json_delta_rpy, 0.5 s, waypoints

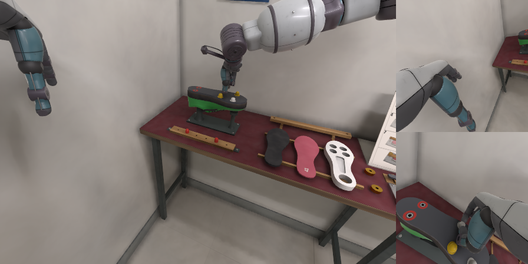R 703 -328 157, -1 2 -100, 62 -78 -2, 3, tips 23 40 133, 27 71 135, 9 56 79. L 537 269 336, 0 0 -100, -100 0 0, 119, tips 21 13 152, 30 -130 154, 6 -130 154. Base. Camera 86 195 497, 69 -43 -58, -50 -86 4

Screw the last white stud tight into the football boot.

{"right": {"position": {"x": -1.5, "y": 6.0, "z": 0.5}, "rotation": {"roll": -1.5, "pitch": -0.4, "yaw": -67.9}, "grip": 0.00, "thumb": {"thumb_x": 1.1, "thumb_y": 5.2, "thumb_z": -2.6}, "index": {"index_x": 0.8, "index_y": -5.0, "index_z": -3.3}, "middle": {"middle_x": 0.0, "middle_y": 0.1, "middle_z": 0.0}}, "left": {"position": {"x": 0.3, "y": 0.3, "z": -0.1}, "rotation": {"roll": -0.1, "pitch": 0.0, "yaw": 0.0}}, "base": {"forward": 0.1, "left": 0.1, "turn_left": 0.0}}
